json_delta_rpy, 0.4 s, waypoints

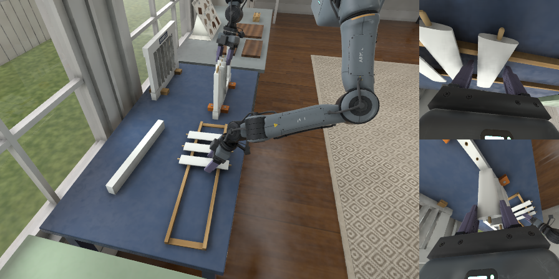R 444 -12 226, 15 32 -94, -89 45 0, 47. L 412 470 25, 49 2 -87, -3 100 1, 65. Base. Camera 286 1113 767, 14 -71 -68, -98 -20 0

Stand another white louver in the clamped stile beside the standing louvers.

{"right": {"position": {"x": -1.1, "y": -0.2, "z": -1.0}, "rotation": {"roll": 0.0, "pitch": -0.1, "yaw": 0.0}, "grip": 0.62}, "left": {"position": {"x": -0.3, "y": -0.4, "z": 0.0}, "grip": 0.27}, "base": {"forward": 0.1, "left": 0.0, "turn_left": 0.0}}
